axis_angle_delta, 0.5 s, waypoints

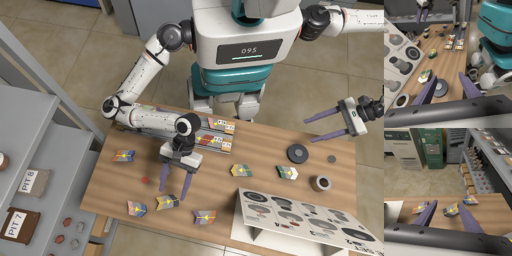R 519 -294 153, 60 -29 -74, -49 -87 -6, 68. L 349 245 131, 0 -77 -64, -100 -1 0, 68. Base. Camera 670 -229 1032, -39 3 -92, 11 99 -2

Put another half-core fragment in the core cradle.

right position: 1.0 -1.8 -5.2; rotation: 0.09 0.18 -0.98 34.6
left position: 0.0 0.0 0.0; rotation: -0.17 -0.17 0.97 0.2
base: 0.0 0.0 0.0
